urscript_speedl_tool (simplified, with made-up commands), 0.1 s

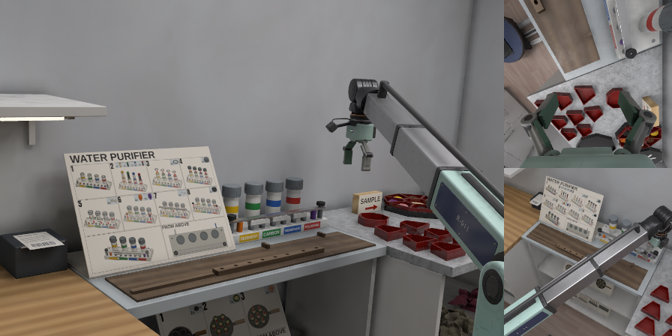R 328 280 1717, 0 100 0, -34 0 94, 96. Base. Camera 495, 1 17 99, 100 -6 0

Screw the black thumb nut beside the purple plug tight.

halt
